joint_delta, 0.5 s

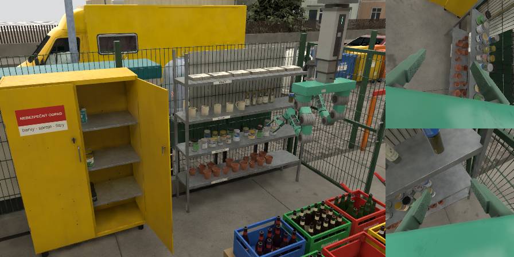R joints 15 1 36 97 31 -99 30, 594 -390 1264, 76 -20 -62, -25 -97 0, 90. L joints -17 -54 38 129 95 121 -126, 297 317 1124, 36 61 -71, 93 -13 36, 104. Torso joints 461. Base. Camera -2002 2188 2238, 85 -37 -36, -40 -92 0

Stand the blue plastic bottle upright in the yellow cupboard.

R500499500501501499500500 L500498500501500501500500 B609501501
